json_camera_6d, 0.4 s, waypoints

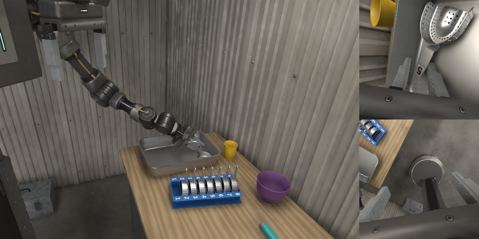R -200 -106 472, -4 90 44, -38 39 -84, 110. L 90 127 1078, 73 53 43, -63 77 12, 28. Camera 616, 4 -90 -44
{"right": {"position": [-0.200, -0.106, 0.472], "rotation": [0.924, 0.204, -0.324, -0.380, 0.391, -0.838], "gripper": 0.110}, "left": {"position": [0.090, 0.127, 1.078], "rotation": [0.267, 0.355, -0.896, -0.631, 0.767, 0.116], "gripper": 0.028}}

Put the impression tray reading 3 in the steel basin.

{"right": {"position": [-0.200, -0.106, 0.472], "rotation": [0.924, 0.204, -0.324, -0.381, 0.391, -0.838], "gripper": 0.110}, "left": {"position": [0.081, 0.127, 1.074], "rotation": [0.267, 0.355, -0.896, -0.632, 0.767, 0.115], "gripper": 0.028}}
